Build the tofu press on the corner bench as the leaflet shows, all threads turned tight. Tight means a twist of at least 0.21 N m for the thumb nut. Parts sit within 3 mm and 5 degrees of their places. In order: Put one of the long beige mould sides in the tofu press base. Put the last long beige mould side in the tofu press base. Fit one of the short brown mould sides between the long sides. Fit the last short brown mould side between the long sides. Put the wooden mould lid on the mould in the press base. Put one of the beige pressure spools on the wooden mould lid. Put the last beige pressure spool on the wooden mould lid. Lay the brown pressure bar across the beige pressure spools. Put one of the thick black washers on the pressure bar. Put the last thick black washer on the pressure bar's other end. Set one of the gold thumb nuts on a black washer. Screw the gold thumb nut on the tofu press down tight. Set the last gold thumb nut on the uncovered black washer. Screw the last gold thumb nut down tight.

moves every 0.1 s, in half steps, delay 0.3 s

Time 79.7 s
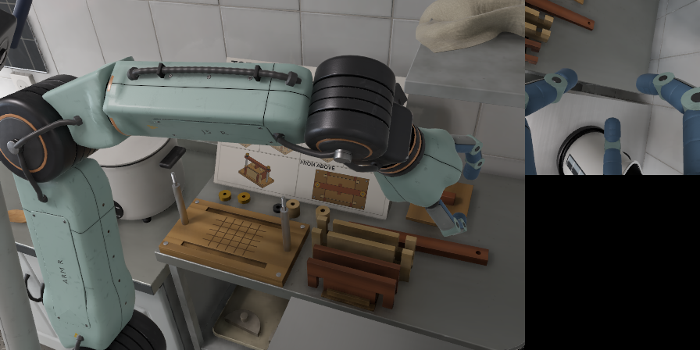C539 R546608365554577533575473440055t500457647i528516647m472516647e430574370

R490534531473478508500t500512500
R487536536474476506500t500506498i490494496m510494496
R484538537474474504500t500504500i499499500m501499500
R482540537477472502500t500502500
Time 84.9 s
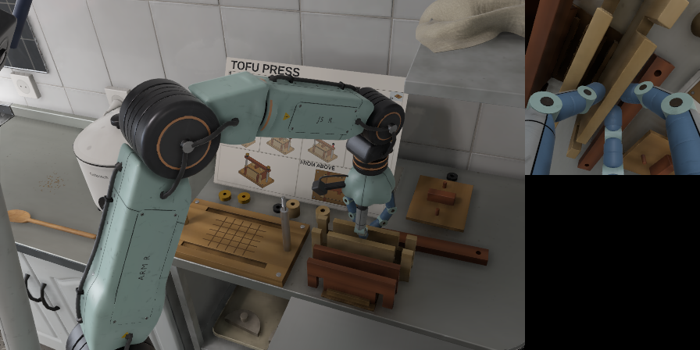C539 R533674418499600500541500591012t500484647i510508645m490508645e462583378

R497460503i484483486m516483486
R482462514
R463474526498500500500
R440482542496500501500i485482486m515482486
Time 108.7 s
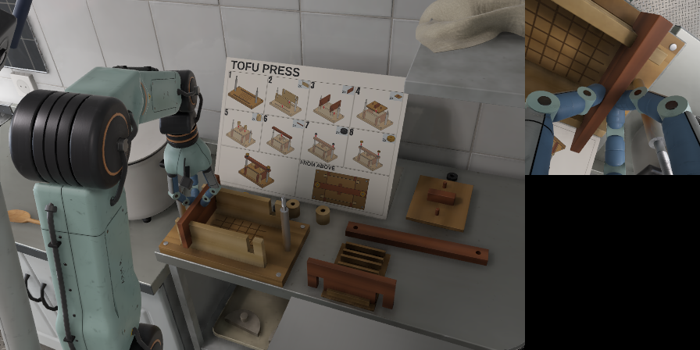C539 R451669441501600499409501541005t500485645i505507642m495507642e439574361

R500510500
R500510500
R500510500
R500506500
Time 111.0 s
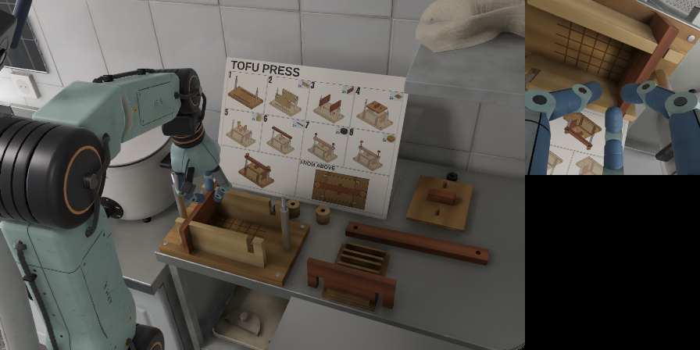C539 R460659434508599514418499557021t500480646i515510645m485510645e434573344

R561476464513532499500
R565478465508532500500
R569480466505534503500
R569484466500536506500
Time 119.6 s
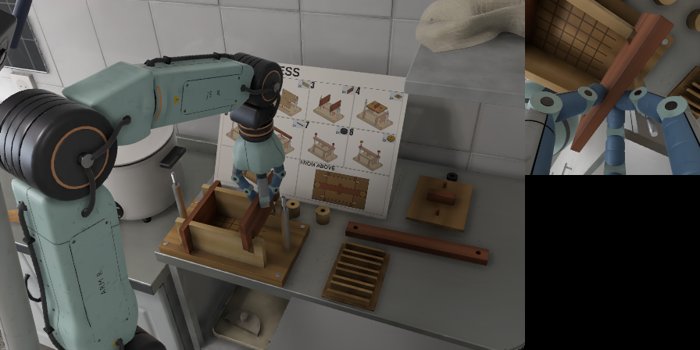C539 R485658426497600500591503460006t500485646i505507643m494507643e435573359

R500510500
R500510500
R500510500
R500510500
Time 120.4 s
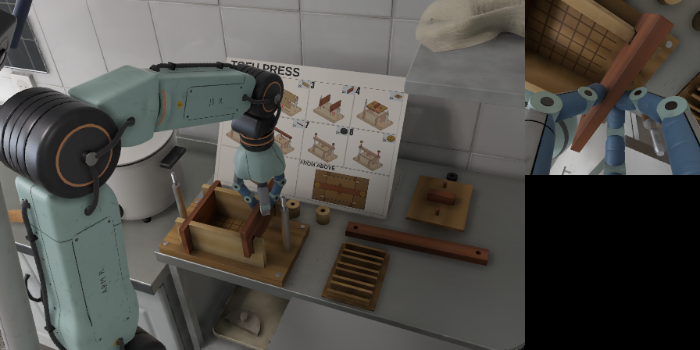C539 R485663426497600500591503460006t500485646i505507643m494507643e436573360

R500512500
R500512500
R500510500
R500510500
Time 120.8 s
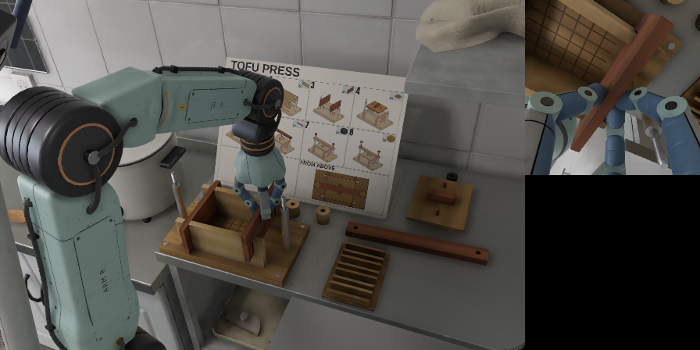C539 R485665426497600500591503460006t500485646i505507643m494507643e436573360

R500512500
R500512500
R500510500
R500510500
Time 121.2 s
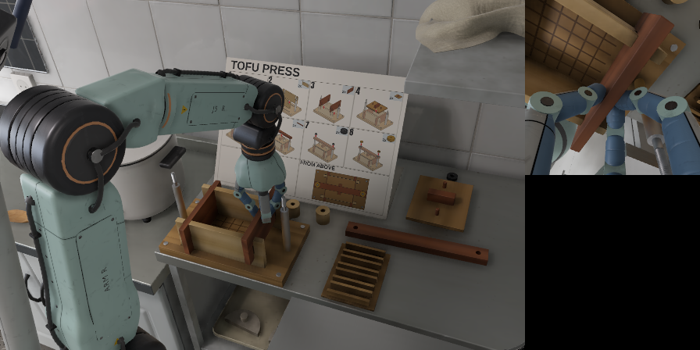C539 R485668426497600500591503460006t500485646i505507643m494507643e437574361

R500510500
R500510500
R500510500
R500512500
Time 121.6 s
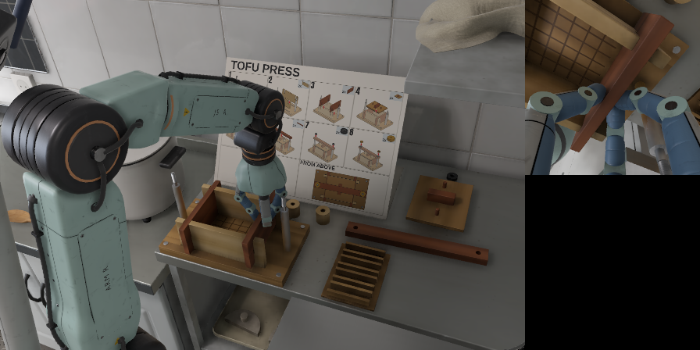C539 R485670426497600500591503460006t500485646i505507643m494507643e437574362

R500510500
hold
hold
R500500500
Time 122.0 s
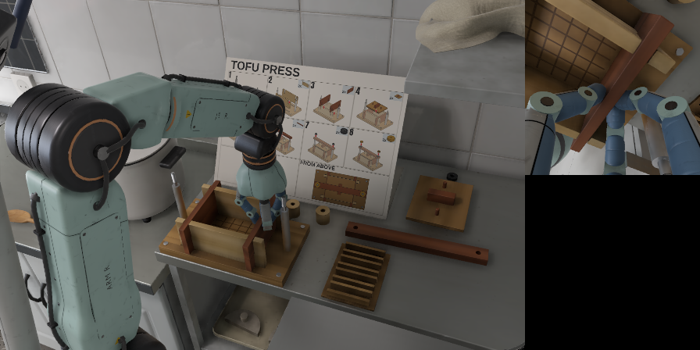C539 R485673426497600500591503460006t500485646i505507643m494507643e438574363

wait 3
Rt500512494i490492493m510492493
Rt500502499i498499499m502499499
Rt500498500i501501500m499501500
Rt500496500i504502500m496502500
Rt500493500i509503501m492503501
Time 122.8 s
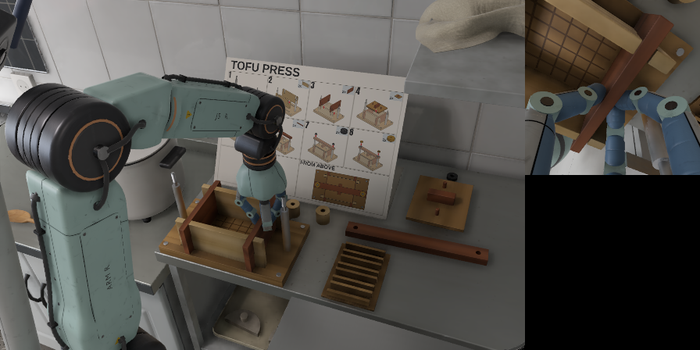C539 R485673426497600500591503460006t500485646i506507643m494507643e438574363

Rt500490500i512504502m489504502
Rt500494500i511503503m489504503
Ri508502502m492502502
Ri505501501m494501501
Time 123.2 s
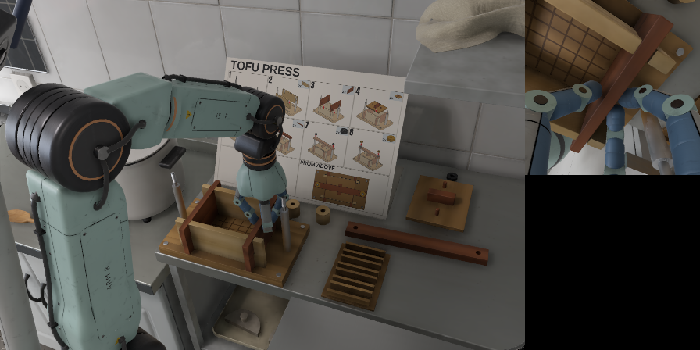C539 R485673426497600500591503460018t500479647i511510644m489510644e438574363

hold
R500492500
R500472502500500498500
R502456507503504497500
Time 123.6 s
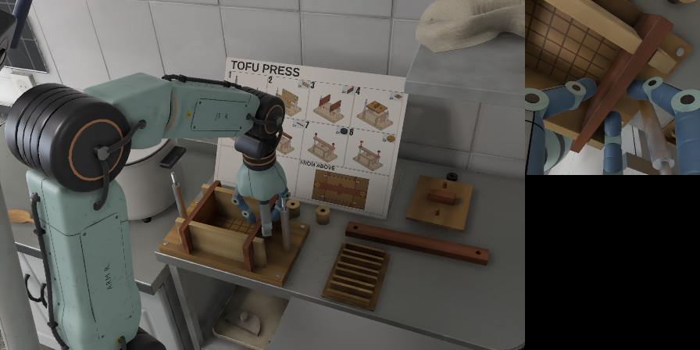C539 R485673426497600500591503460034t500474647i521512646m479513646e438574363

R506454518506512493500
R511462528511520490500
R518470536513526489500
R522476536516530487500
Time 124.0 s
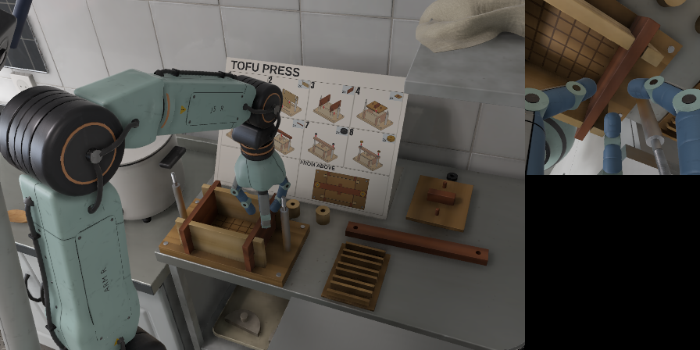C539 R485666427499600502591502458035t500474647i522513646m478513646e436574361

R524480535518530488500
R528482534517530490500
R531486531517530492500
R537490526518532492500
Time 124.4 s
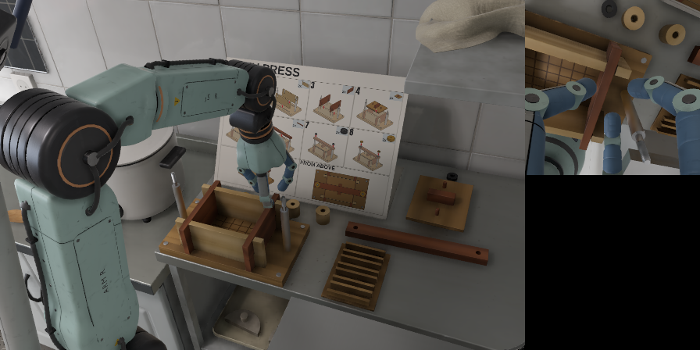C539 R489660435509599511580499441035t500474647i522513646m478513646e436573359

R544492522518532494500
R551496517516532496500
R561500511513532497500
R572504502513534499500
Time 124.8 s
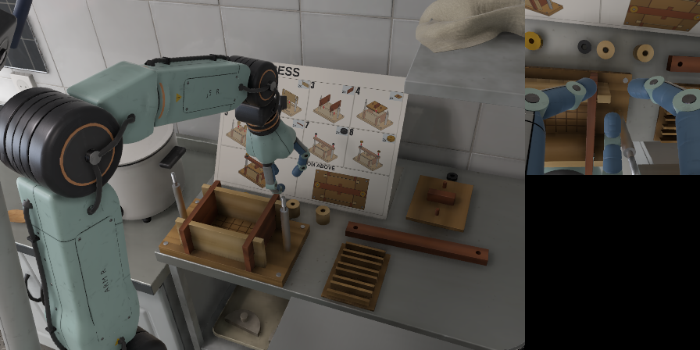C539 R497657441519596521564504423035t500474647i522513646m478513646e436573360

R583508492510534502500
R590512486509534504500
R595516483507534506500
R598518480504532507500
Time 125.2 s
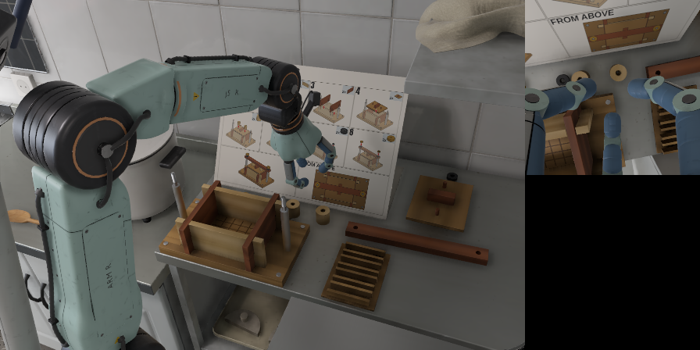C539 R511657443525594525544512411035t500474647i522513646m478513646e439574364

R602520481504532507500
R599522484505534505500
R598524490505534503500
R598524498507534504500
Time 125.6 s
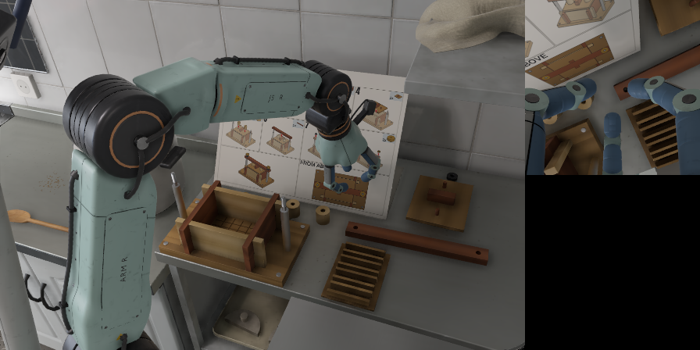C539 R532661439525594522519518404035t500474647i522513646m478513646e448578373

R596526506507534506500
R592530513505534505500
R587532522500534506500
R577530528496532507500
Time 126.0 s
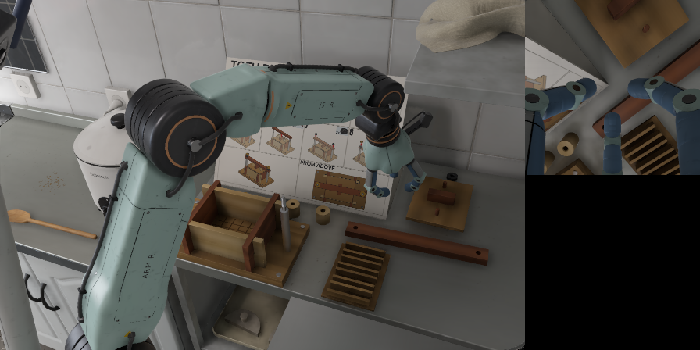C539 R554666437526594520493522403035t500474647i522513646m478513646e463585380

R564530531494528509500
R550526529492522508500
R535520523493514504500
R523512516493510502500
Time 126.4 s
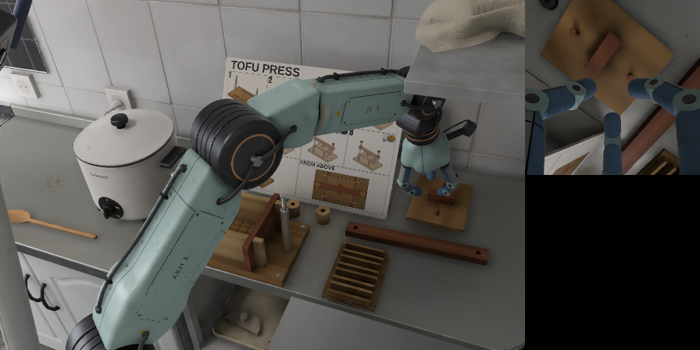C539 R572672442524596513468520407035t500474647i522513646m478513646e480599389

R511504507
hold
hold
hold
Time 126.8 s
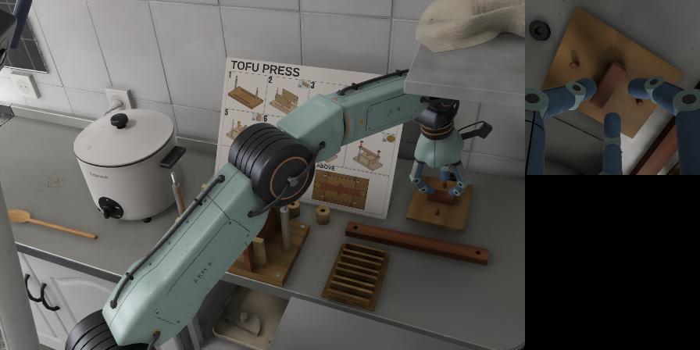C539 R578676446521598505458513410035t500474647i522513646m478513646e491614396

R500520502
R498538501
R498538501
R500528500
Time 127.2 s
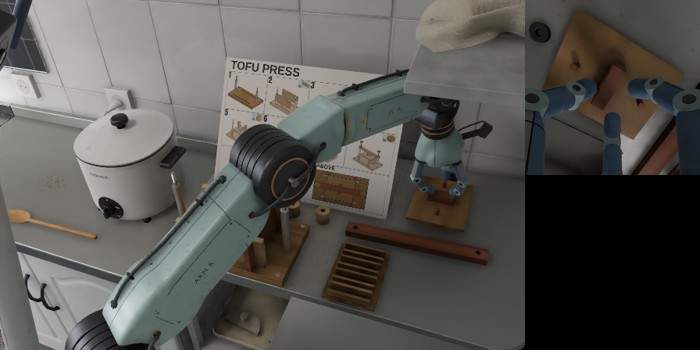C539 R579677446522598505458514410035t500474647i522513646m478513646e492615396

R500516500
hold
hold
Rt500505500i497498501m504498501
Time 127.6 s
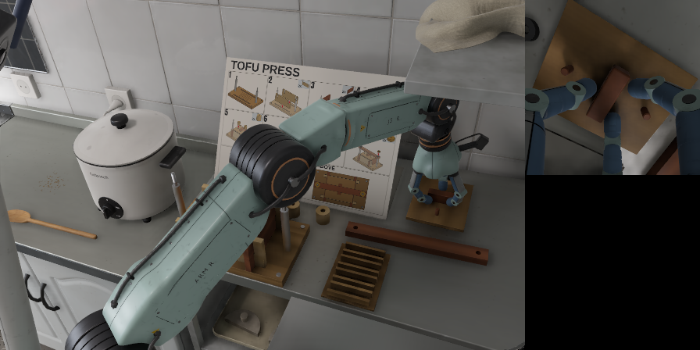C539 R578684446521598505458514410035t500474647i522513646m478513646e492615397

Rm508495500
Rt500505500i496498500m504498500
Rt500499500i495497500m505497500
Rt500501499i498499499m501499499
Rt500511495i487492493m514492493
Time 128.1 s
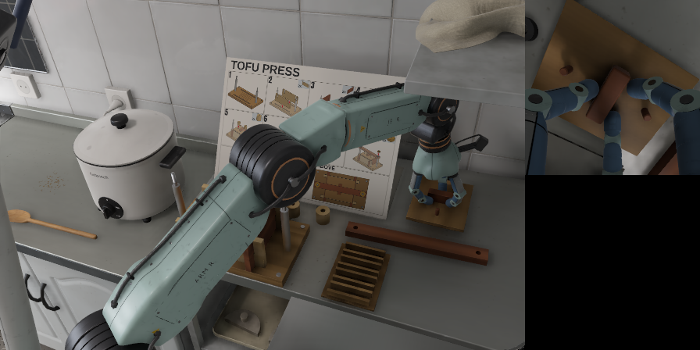C539 R578684446522598505458514410030t500477647i520512647m481511647e492615397

Rt500522490i476486484m524485484
Rt500528485i471482477m529482477
R500496498t500528484i480483483m520483483
R500474498500498500500t500529483i484483486m517482485
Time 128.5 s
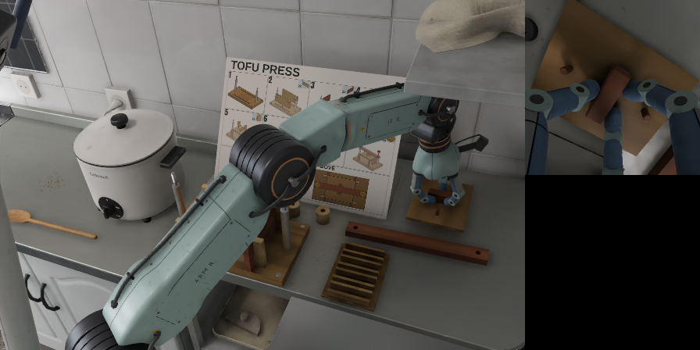C539 R578684446522598505458514410022t500478646i515509646m486509646e492615397

R498452491500496498500t500527484i480484483m520483482
R493444469501488496500t500526485
R489448448502478492500
R483460436501470490500
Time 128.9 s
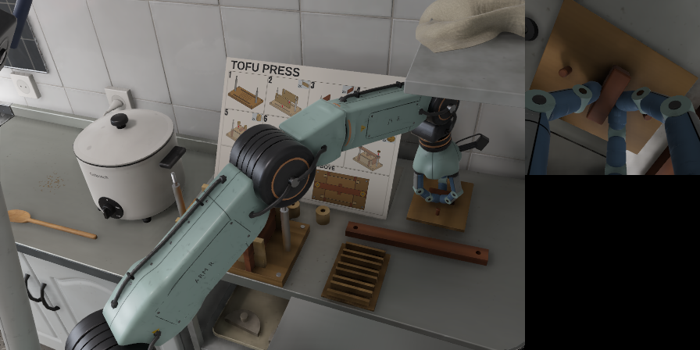C539 R578682446521598505458514410011t500480646i506509642m495509642e492615397

R478472432499468487500
R471480435499466487500
R466484440497466489500
R460486448496466491500
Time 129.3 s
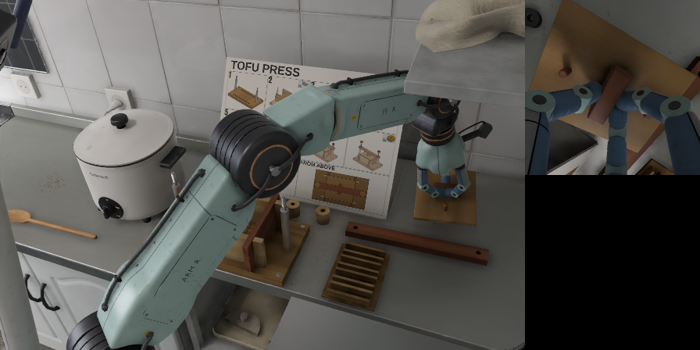C539 R576672437526596509473516405011t500481645i506509642m495509642e485602389

R453488457496466491500
R441486471494466492500
R432480485491466494500
R417476502493466496500
